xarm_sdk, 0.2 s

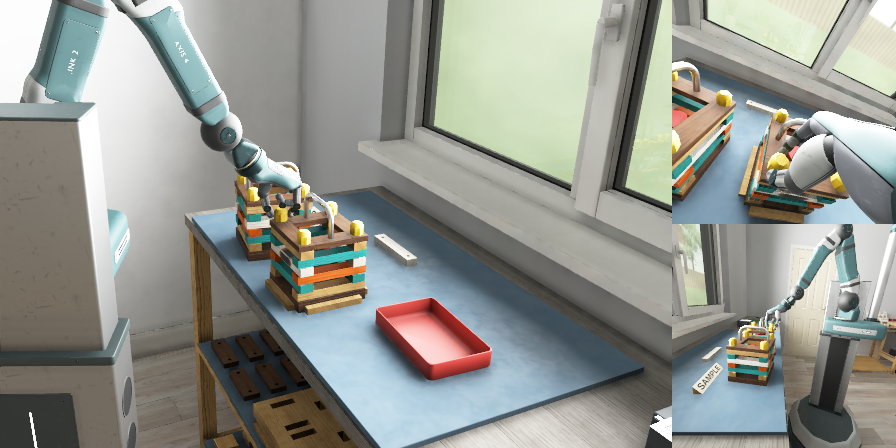R 277 -379 177, 29 2 -96, 9 -100 1, 12, tips 16 27 124, 16 66 125, 7 43 73. Base. Camera -1079 -396 714, 92 -7 -38, -6 -100 3
arm.set_servo_cartesian([277.1, -379.2, 177.5, 179.5, -16.8, 5.4])
arm.set_gripper_position(108)
arm.move_thumb(15.6, 27.4, 124.3)
arm.move_index(15.6, 66.0, 125.5)
arm.move_middle(6.6, 43.3, 73.4)
base.move(0.0, 0.0, 0.0)

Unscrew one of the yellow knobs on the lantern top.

arm.set_servo_cartesian([278.5, -379.8, 177.7, 179.1, -0.6, 27.2])
arm.set_gripper_position(0)
arm.move_thumb(16.3, 41.7, 120.2)
arm.move_index(17.6, 52.0, 120.5)
arm.move_middle(6.6, 43.1, 71.2)
base.move(0.1, 0.0, 0.0)
